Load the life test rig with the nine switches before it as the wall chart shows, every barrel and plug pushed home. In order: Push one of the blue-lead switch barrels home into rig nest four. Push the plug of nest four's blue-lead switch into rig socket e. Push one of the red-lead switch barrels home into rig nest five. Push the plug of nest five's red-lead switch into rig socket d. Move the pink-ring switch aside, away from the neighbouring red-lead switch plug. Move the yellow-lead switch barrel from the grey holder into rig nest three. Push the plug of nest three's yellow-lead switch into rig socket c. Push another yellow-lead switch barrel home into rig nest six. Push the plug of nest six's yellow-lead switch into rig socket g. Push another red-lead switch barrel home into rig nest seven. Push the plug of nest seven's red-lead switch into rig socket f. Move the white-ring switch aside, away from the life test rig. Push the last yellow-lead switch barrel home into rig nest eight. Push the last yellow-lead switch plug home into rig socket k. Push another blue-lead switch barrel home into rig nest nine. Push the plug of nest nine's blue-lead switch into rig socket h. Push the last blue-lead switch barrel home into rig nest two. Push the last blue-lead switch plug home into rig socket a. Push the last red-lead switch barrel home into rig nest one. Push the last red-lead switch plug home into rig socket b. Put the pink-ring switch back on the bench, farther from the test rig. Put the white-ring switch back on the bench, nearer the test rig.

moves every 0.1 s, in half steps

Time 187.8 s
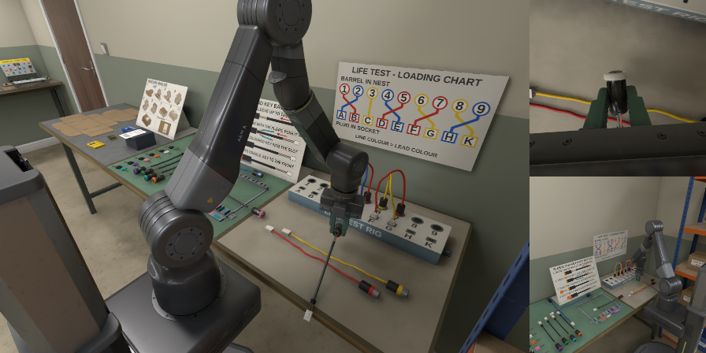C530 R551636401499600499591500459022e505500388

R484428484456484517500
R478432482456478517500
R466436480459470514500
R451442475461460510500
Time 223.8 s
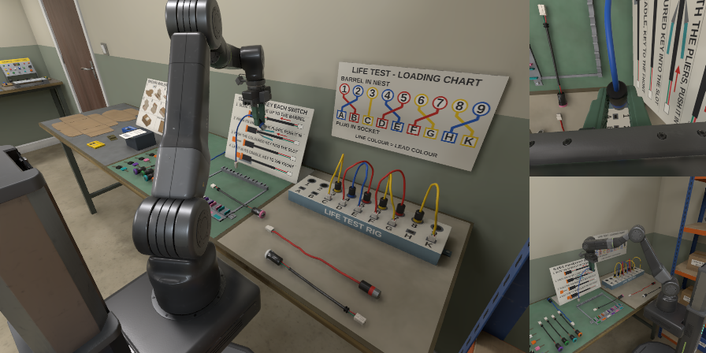C530 R497589501504600498563499578022e464504420

R559438447512500515500
R568444436509500511500
R571450428507500509500
R574456424507502507500
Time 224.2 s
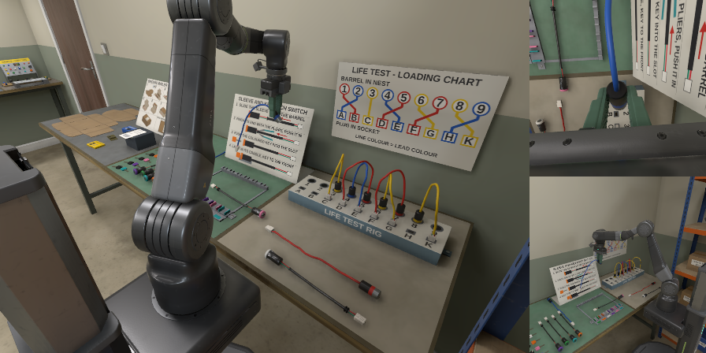C530 R511578487496600505563499577022e471496407

R576464421505504506500
R578468421503506506500
R584472421502508504500
R590474422502512504500
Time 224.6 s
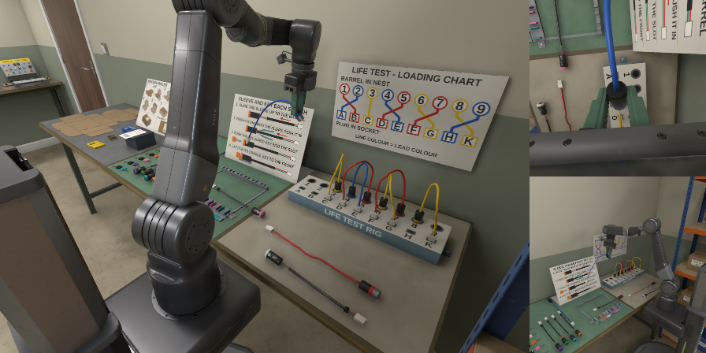C530 R529572471492599508567499574022e476492396

R596478423502514504500
R603482427502516504500
R609486428504516504500
R617486429504516504500
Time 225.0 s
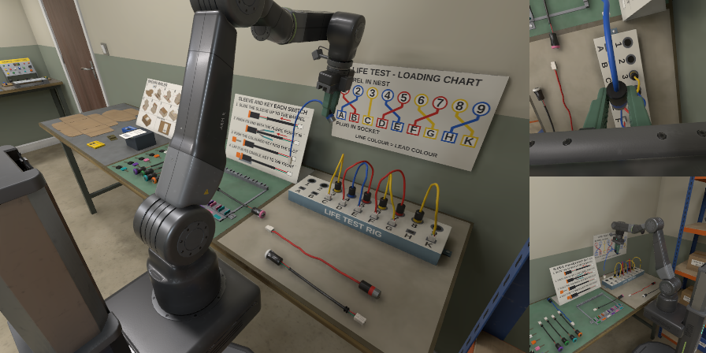C530 R552568455490599512575499566022e485492391

R621488429502516502500
R623492428502516502500
R621494431504514502500
R617494431504512502500
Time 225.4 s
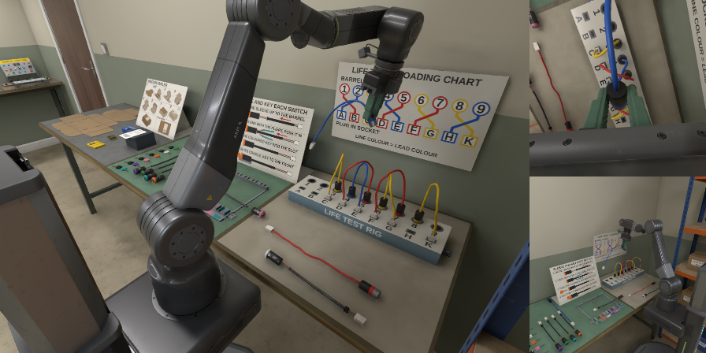C530 R579566441489598516582500557022e500498390

R611496432504512502500
R605498432502510502500
R597500431502508502500
R591500432502508502500
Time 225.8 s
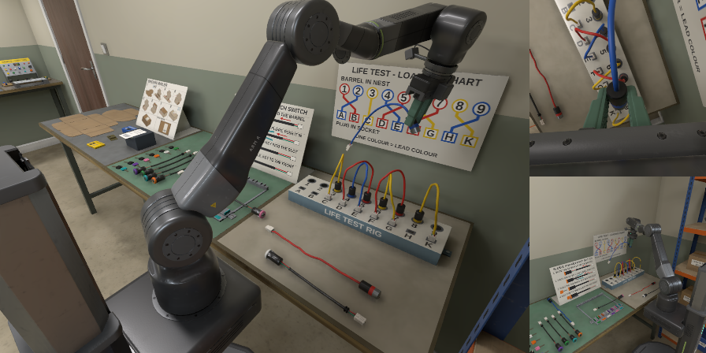C530 R602566426489598519586500551022e517508388

R584502435502508500500
R576504438502506500500
R566506441500506500500
R557510448498504498500
